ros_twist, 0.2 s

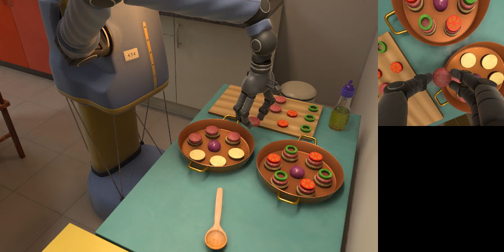R 737 -51 104, 0 0 -100, -34 -94 -1, 37, tips 0 -30 177, 15 30 178, -15 29 178. Base. Camera 1136 -894 729, -51 63 -59, 78 62 0

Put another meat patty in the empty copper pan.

twist: {linear: {x: 0.005, y: -0.230, z: -0.021}, angular: {x: 0.00, y: 0.00, z: 0.00}}
gripper: {position: 0.022}
thumb: {thumb_x: 0.000, thumb_y: 0.000, thumb_z: 0.000}
index: {index_x: 0.000, index_y: 0.000, index_z: 0.000}
middle: {middle_x: 0.000, middle_y: 0.000, middle_z: 0.000}
cmd_vel: {linear: {x: 0.000, y: 0.000}, angular: {z: 0.00}}
